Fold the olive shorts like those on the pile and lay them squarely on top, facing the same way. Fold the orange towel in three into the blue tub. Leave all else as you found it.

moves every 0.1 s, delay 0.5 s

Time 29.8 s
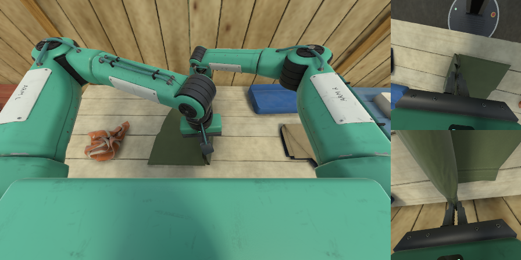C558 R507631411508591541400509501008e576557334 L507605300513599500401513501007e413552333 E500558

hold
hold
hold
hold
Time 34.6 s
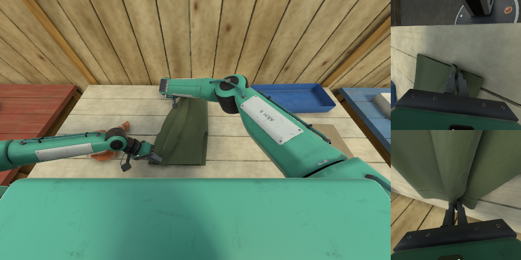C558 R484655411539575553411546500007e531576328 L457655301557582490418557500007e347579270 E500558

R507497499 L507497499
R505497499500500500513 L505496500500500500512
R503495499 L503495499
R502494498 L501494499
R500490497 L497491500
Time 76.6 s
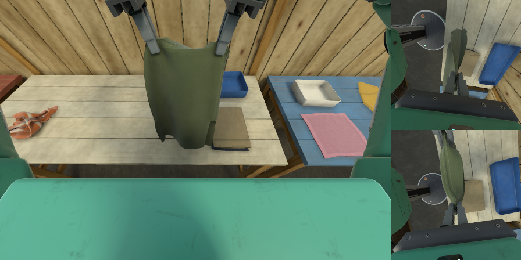C558 R512542327480598500500500600008e609525319 L477541329521598500500500600008e382526315 E500558

B490462500
B491466500
B493472500
B494478499
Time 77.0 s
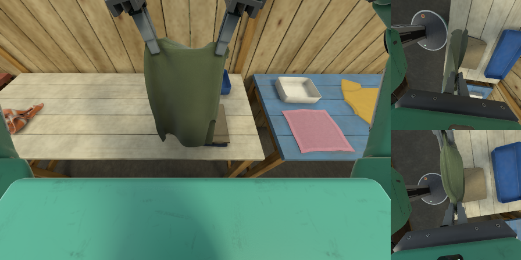C558 R512542327480598500500500600008e608525319 L477541329521598500500500600008e382526315 E500558

B496483499
B497489500
hold
hold
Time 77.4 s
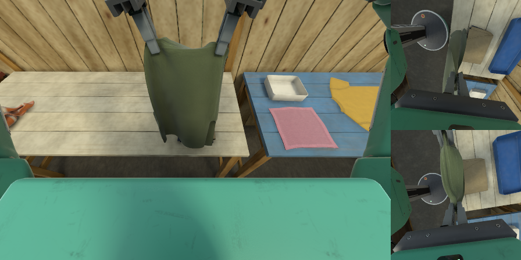C558 R512542327480598500500500600008e608525319 L477541329521598500500500600008e382526315 E500558

hold
hold
hold
hold
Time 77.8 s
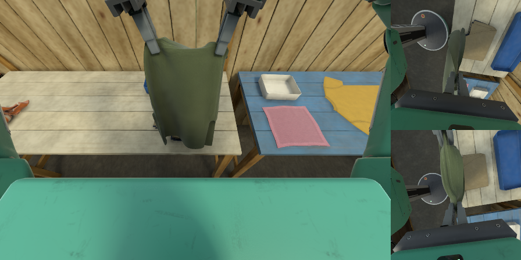C558 R512542327480598500500500600008e608525319 L477541329521598500500500600008e382526315 E500558

hold
hold
hold
L500499499
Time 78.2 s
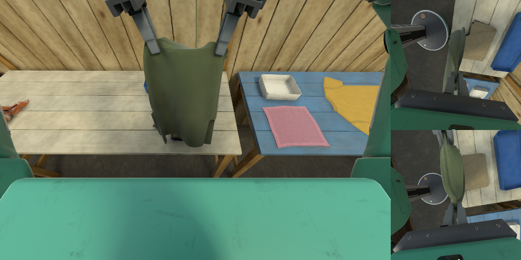C558 R512542327480598500500500600008e609525319 L477542329521598500500500600008e383526314 E500558

hold
hold
hold
hold
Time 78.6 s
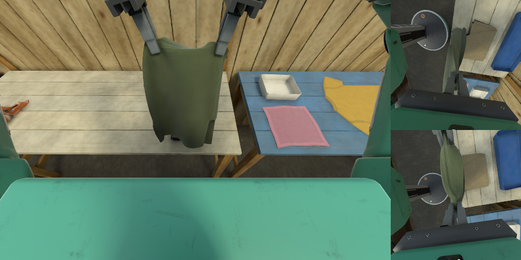C558 R512542327480598500500500600008e608525319 L477541329521598500500500600008e382526314 E500558

hold
hold
hold
hold
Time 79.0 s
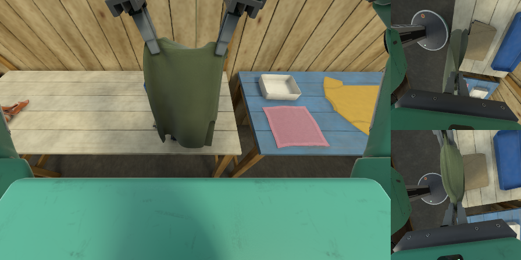C558 R512542327480598500500500600008e609525319 L477542329521598500500500600008e382526314 E500558

hold
hold
hold
hold
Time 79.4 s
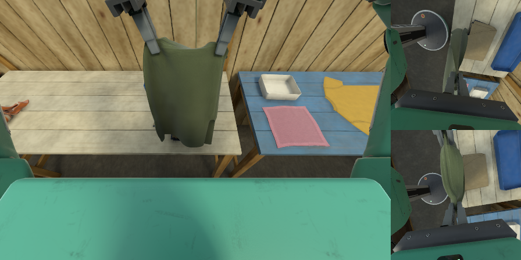C558 R512542327480598500500500600008e609525319 L477542329521598500500500600008e382526314 E500558

hold
hold
hold
hold
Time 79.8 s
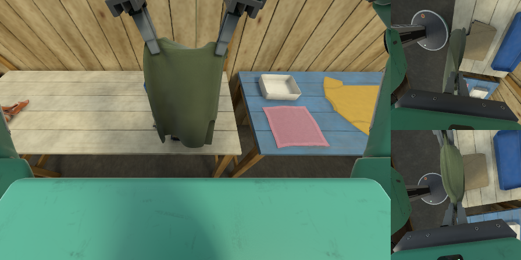C558 R512542327480598500500500600008e609525319 L477542329521598500500500600008e382526314 E500558

hold
hold
hold
hold
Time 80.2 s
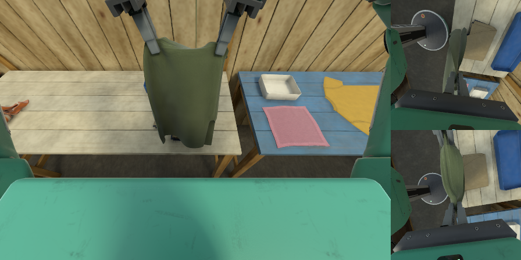C558 R512542327480598500500500600008e609525319 L477542329521598500500500600008e382526314 E500558

hold
hold
hold
hold
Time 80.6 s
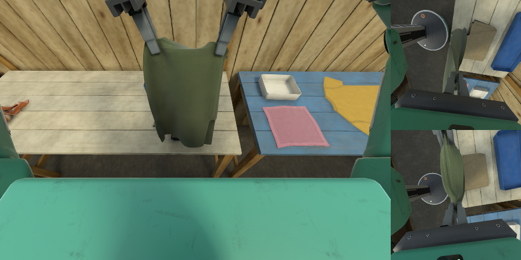C558 R512542327480598500500500600008e609525319 L477542329521598500500500600008e382526314 E500558

hold
R498501500 L498501499
R495503501 L495502500
R493504501 L493503501
R493504502 L493504502
R494504503 L493504503
R494505503 L494504503
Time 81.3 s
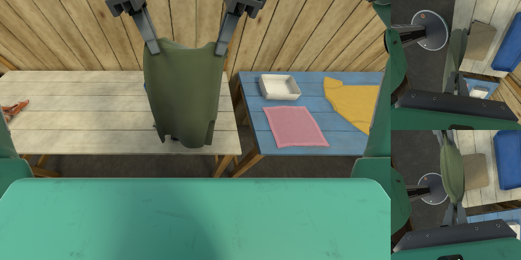C558 R512542327480598500500500600008e609525319 L477542329521598500500500600008e382526314 E500558

R494506504 L494505503
R494506504 L494506504500499500500
R494506505 L494507506
R495507506 L495507506
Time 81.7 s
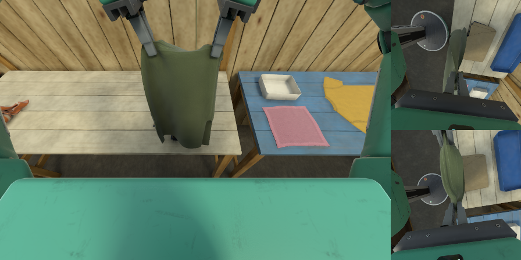C558 R509544328480598500500500600008e607526320 L474543330521598500500500600008e380528314 E500558

R497508507500500501500 L497508507
R498509508 L498508508
R499511510 L499510509
R499511511 L499511510
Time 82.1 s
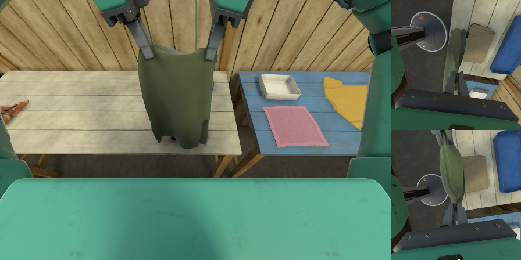C558 R506547331480598500500500600008e604527322 L471546332521598500500500600008e378531313 E500558

R499511512 L499511512
R499512513 L499512513
R500512514 L499512514
R500510514 L499510514
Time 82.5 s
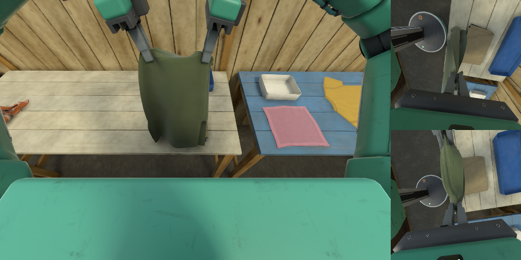C558 R505551334479598500500500600008e603530323 L470550336521598500500500600008e376534312 E500558

R500508514 L500508514e503503503
R500506514 L500506514
R501505514 L501504514
R502505514 L501504514
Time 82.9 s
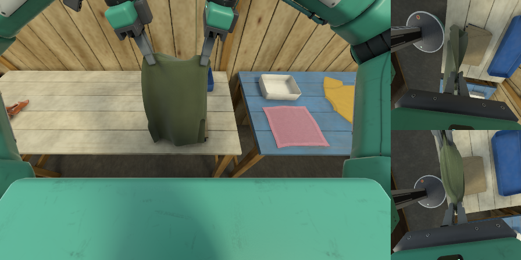C558 R504557340479598500500500600008e603534324 L469556342521598500500500600008e376537313 E500558

R502504514 L501504515
R502503514 L502503514
R502503514 L502503514
R503503514 L503503514
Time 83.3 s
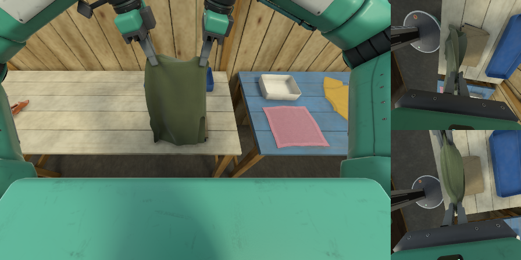C558 R503561347479598500500500600008e602537325 L469561349521598500500501600008e377540314 E500558

R503502514 L503502514
R503502513 L503501513
R503501513 L503501513
R504501512 L503501512
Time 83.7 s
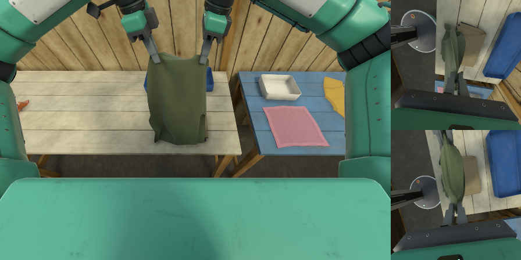C558 R504564354479598500500500600008e601538326 L469563355521598500500501600008e380541316 E500558

R504501511 L503501511
R504500511 L504500511
R504499510 L504499510e509497505
R503499510 L503499510
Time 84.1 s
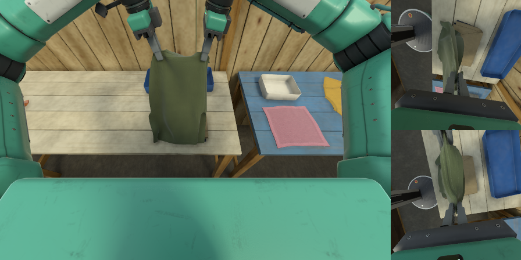C558 R505565361479598500500500600008e600539327 L470564362521598500500501600008e383542319 E500558

R503499508 L502499509
R503499507 L502499507
R502499504 L502499503
hold
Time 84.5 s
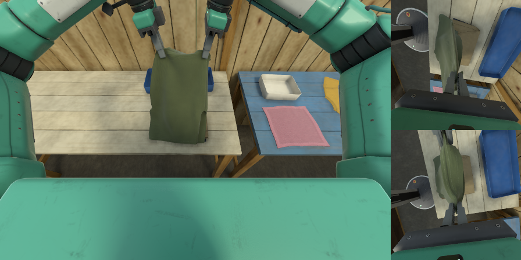C558 R506566367479598500500500600008e599540327 L472565368521598500500501600008e386542321 E500558

R500499498
hold
L500498499
R501499501 L500498501
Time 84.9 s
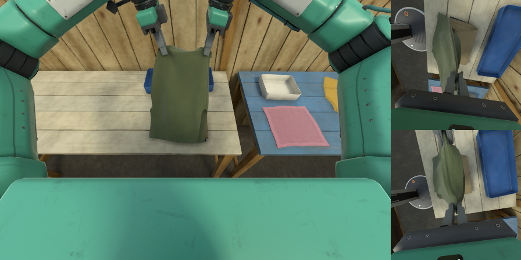C558 R508566371479598500500500600008e598540327 L473565373521598500500500600008e389542322 E500558

R501499504 L500498504
R500499507 L500499507
R500499509 L500499509
R501499511 L501499511501500501500
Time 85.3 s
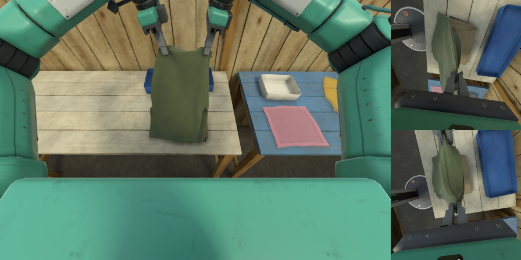C558 R508566372479598500500500600008e598540328 L473566373521598500500500600008e389542322 E500558

R501498512 L501498512
R501498513 L500498513
R500499513 L500498514
R500499513 L500499513
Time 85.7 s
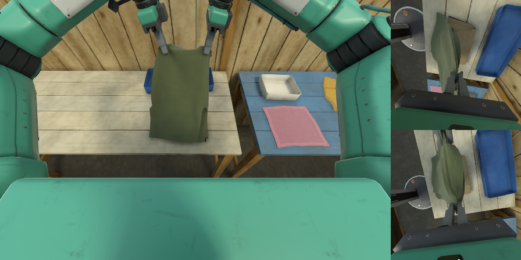C558 R508566374479598500500500600008e597540328 L473565375521598500499500600008e390542323 E500558

R501499513 L500499513
R501498512 L501498513
R501498511 L501498511
R501499510 L500498509e509496503
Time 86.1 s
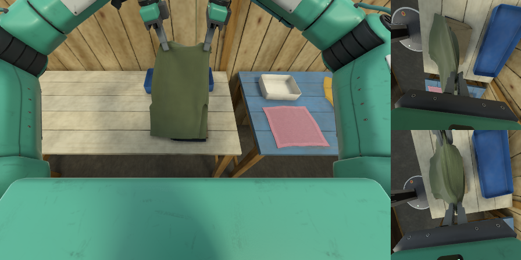C558 R508566380479598500500500600008e594540329 L473565381520598500499500600008e393541324 E500558

R500499508 L500498508
R500499505 L500498506
hold
R500499499
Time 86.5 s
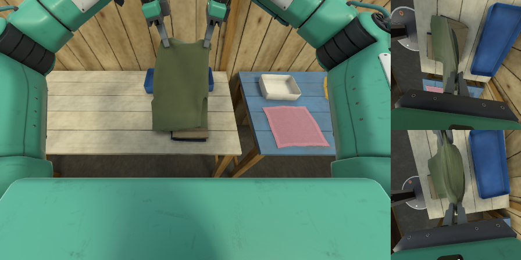C558 R508566386479598500500500600008e590540330 L473565387520598500500500600008e397541326 E500558

hold
hold
hold
hold
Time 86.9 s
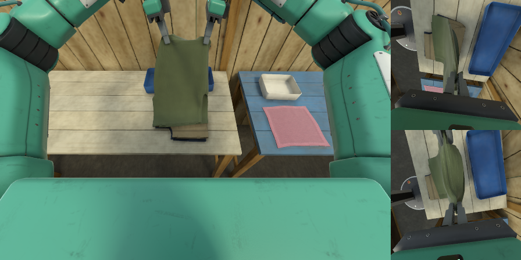C558 R508566390479598500500500600008e588539331 L473565392520598500500500600008e400539327 E500558

hold
hold
R501498498500499500500
hold
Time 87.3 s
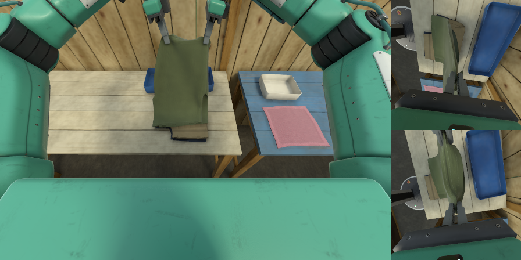C558 R508566390479598500500500600008e587539331 L473565392520598500500500600008e400539327 E500558

hold
R500499499
hold
hold
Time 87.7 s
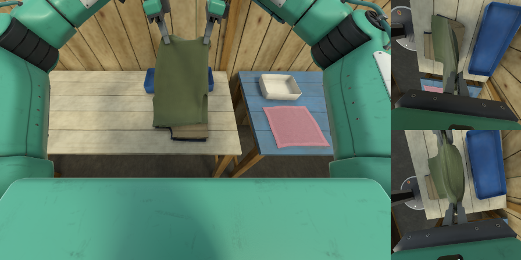C558 R508566390479598500500500600008e587539331 L473565392520598500499500600008e400539327 E500558

hold
R500504500 L500503501
R500508502 L500508503
R499511504 L499511503
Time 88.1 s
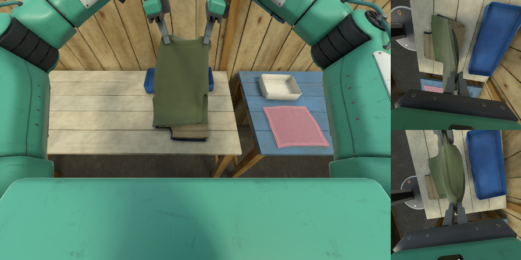C558 R508566390479598500499500600008e587539331 L473565392520598500499500600008e400539327 E500558

R499511504 L498511503
R499512504 L498511504
R499512503 L499512504
R499513504 L499513504
R499514504 L499513504
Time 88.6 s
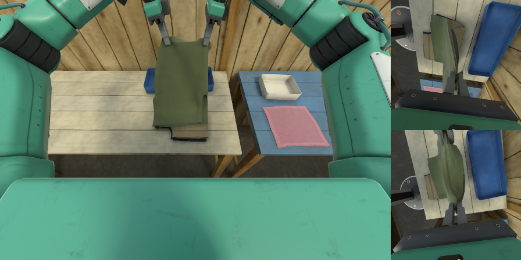C558 R508568391479598500499500600008e587540331 L473567393520598500499500600008e400541327 E500558

R499514504 L499514504
R499515504 L499515504
R499515504500500500500 L499515504
R499515504 L499515504e505506503
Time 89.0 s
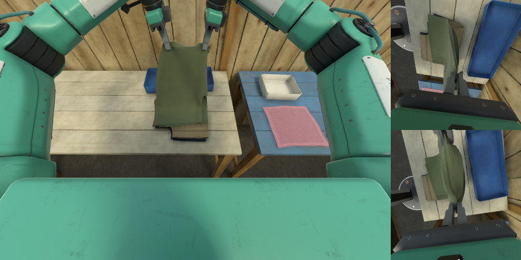C558 R507574393479598500499500600008e586543332 L472573395520598500500500600008e400544328 E500558

R500516504 L499516504500500500500e503506501
R500517505 L499517504
R499517505 L499517504
R499518504 L499517504
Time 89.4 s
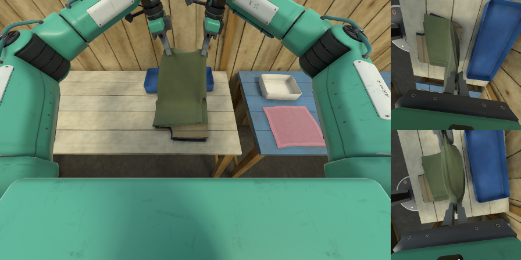C558 R506581396479598500499500600008e585546332 L471580397521598500500500600008e401547328 E500558

R500517503 L500516504
R500515502 L500515501
R500514497501500500500 L500515496502500500500
R501514491502500500500 L501513492503500500500
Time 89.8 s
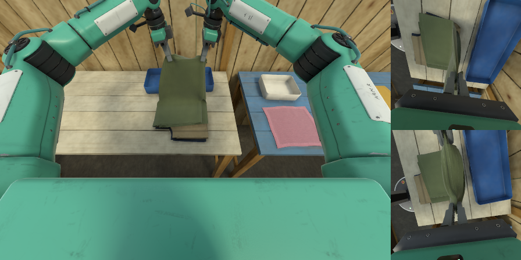C558 R506589399479598500499500600008e583550333 L471588400521598500499500600008e401551329 E500558

R502512485503500500500 L501511485503500500500
R503511479504500500500 L502511479504500500500e484507493
R502511476504500500500 L502511476504500500500e483506492
R502511476504500500500e516505496 L502511476503500500500e486506493
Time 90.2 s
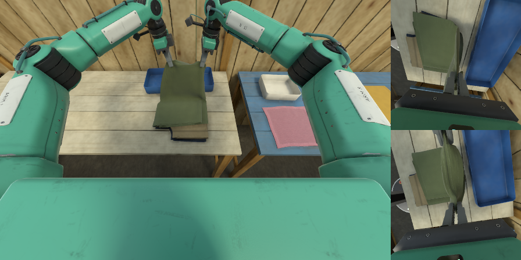C558 R506597401479598500499500600008e582554333 L471596402521598500500500600008e402555329 E500558

R501510479504500500500 L502510479504500500500
R502511480504500500500 L501511479504500500500
R502511480503500500500 L501511479504500500500
R502511479504500500500 L501511479504500500500
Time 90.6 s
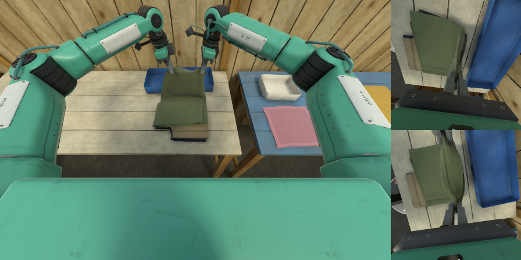C558 R506603395479598504499496600008e589558331 L471602396521598505499495600008e395558326 E500558

R501510480504500500500 L502509480504500500500
R501510480504500500500 L502510480504500500500
R502511481504500500500 L501511481504500500500
R501511482504500500500 L501510482503501500500
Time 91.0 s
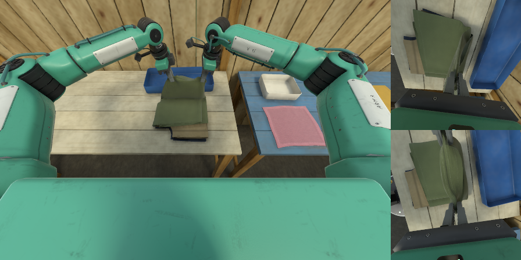C558 R507608386479597510499489599008e597559329 L472607387520597511499489599008e388560323 E500558

R501511483504500500500 L501510483503501499500
R501511484504500500500 L501512483504500500500
R501511484504500500500 L501512484504500500500e496504496
R501512485503500500500 L501511485504500500500
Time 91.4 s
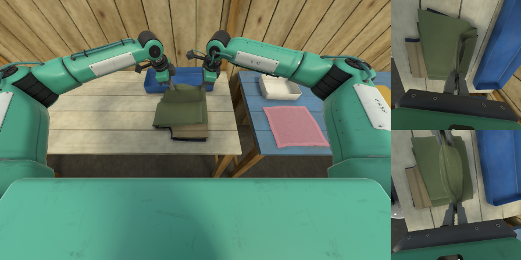C558 R507613377479597516499484599008e603562326 L472612378520596517499483599007e382563319 E500558

R501512486503500500500 L501511485504500500500
R501512486504500500500 L501512485503500500500
R501512486504500500500 L501512486503500500500
R501512487504500500500 L501512487504500500500
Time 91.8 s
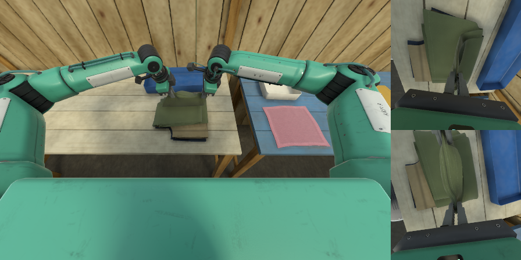C558 R507619370479595522499478597008e607565324 L472618371521595522500478597007e378566316 E500558

R501512488504500500500 L501512487504500500500
R501511488503500500500 L501511488503500500500
R501511489503500500500 L501511489503500500500
R501511490503500500500 L501511490503500500500
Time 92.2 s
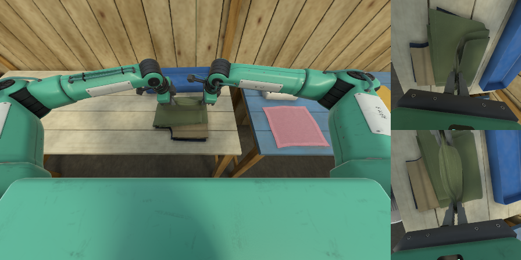C558 R508625364479594527499473596008e610568323 L473624365521594527500472596007e376569314 E500558

R500511490503500500500 L500511490503500500500
R500511490503500500500 L500511490503500500500
R501511491502500500500 L500510491503500500500
R501510492502500500500 L501509492
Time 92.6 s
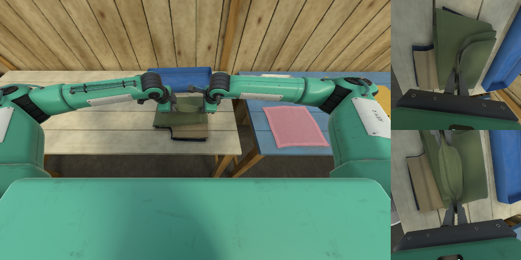C558 R508630358479593532499467595007e611572321 L473630360521592532499467595007e374573312 E500558

R501509492502500500500e500504499 L501510492502500500500
R500509492502501500500 L501509493
R500509493502500500500 L500509493502500500500
R500509494502500500500 L500508493
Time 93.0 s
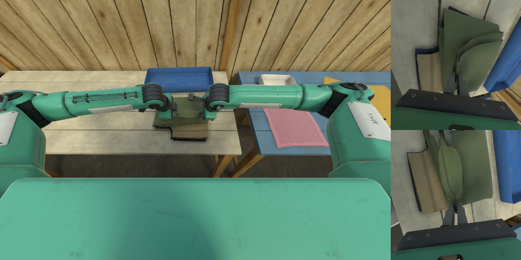C558 R508636354479591536499463593007e612575320 L473635356521591536499463593007e373576310 E500558

R501508495 L501508494501500500500e500504499
R501507495501500500500 L501507495502500500500e501502500
R501507495502500500500 L501507495
R500506495 L500506495501500500500
